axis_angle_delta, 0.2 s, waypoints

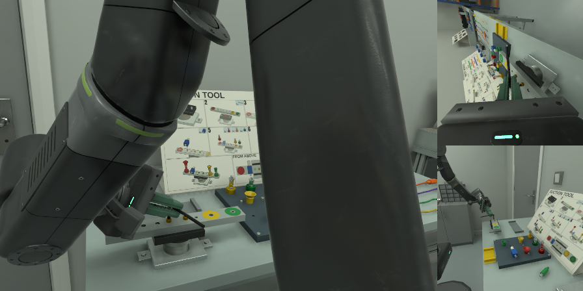R 460 81 107, 34 -80 -50, -20 46 -87, 4. Base. Camera 18 194 364, 88 -38 -29, -37 -92 7

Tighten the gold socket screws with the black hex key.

position: 0.0 0.6 -0.1; rotation: 0.02 -0.02 -1.00 14.9; gripper: 0.0
base: 0.0 0.0 0.1
